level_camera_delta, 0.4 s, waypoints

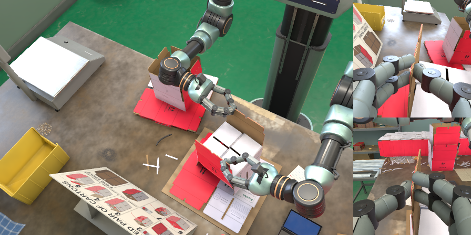R 70 864 541, 81 16 -56, -57 -2 -82, 0, tips 0 -5 145, 12 8 146, -12 8 146. L 43 864 354, -77 32 55, 56 -6 83, 0, tips 0 8 144, 12 -5 146, -12 -6 146. Base. Camera 1151, -10 85 51, 99 12 0

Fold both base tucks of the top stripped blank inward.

R496492500520499483500t500530479i500476487m500477487 L508493504476500521501t500471480i500525486m500524486
